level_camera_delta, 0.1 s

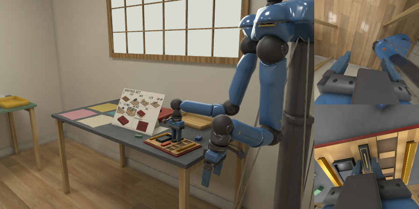R 111 622 1566, 0 100 0, 65 0 -76, 31. L 201 530 930, -12 99 10, 59 -1 81, 94. Base. Camera 654, 0 25 97, 100 2 0

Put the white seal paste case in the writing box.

R500495500 L500500500 B500500500
